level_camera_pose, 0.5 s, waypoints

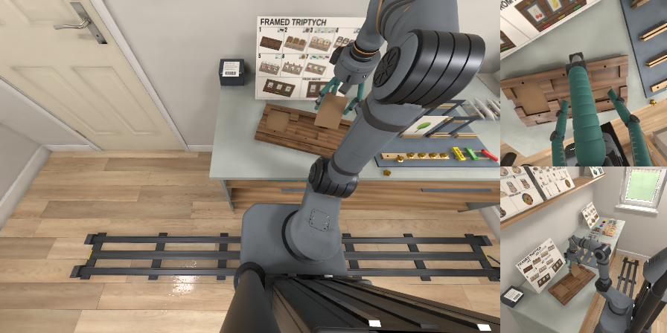R 312 451 508, 6 99 15, 96 -10 26, 105. Base. Camera 565, 0 89 46, 100 0 0
R578613377506599515596490526105 B500500500

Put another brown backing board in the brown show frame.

R562620374506600498597495522102 B500499500
